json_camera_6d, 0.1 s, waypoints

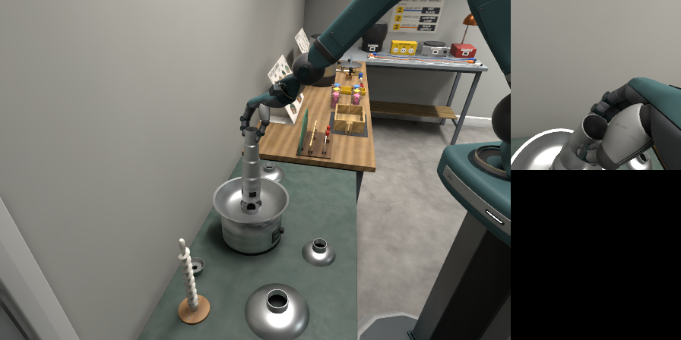R -9 -99 900, -26 91 34, -63 -42 65, 29, tips 14 25 124, 24 68 125, 6 69 125. Base. Camera 785, -1 -84 -55
{"arm": {"position": [-0.009, -0.099, 0.900], "rotation": [-0.736, 0.045, -0.676, -0.627, -0.423, 0.654], "gripper": 0.029, "thumb": [0.014, 0.025, 0.124], "index": [0.024, 0.068, 0.125], "middle": [0.006, 0.069, 0.125]}, "base": [0.000, 0.000, 0.000]}

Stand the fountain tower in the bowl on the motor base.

{"arm": {"position": [-0.009, -0.082, 0.911], "rotation": [-0.735, 0.042, -0.677, -0.625, -0.428, 0.652], "gripper": 0.014, "thumb": [0.016, 0.052, 0.115], "index": [0.022, 0.054, 0.121], "middle": [0.006, 0.055, 0.120]}, "base": [0.000, 0.000, 0.001]}
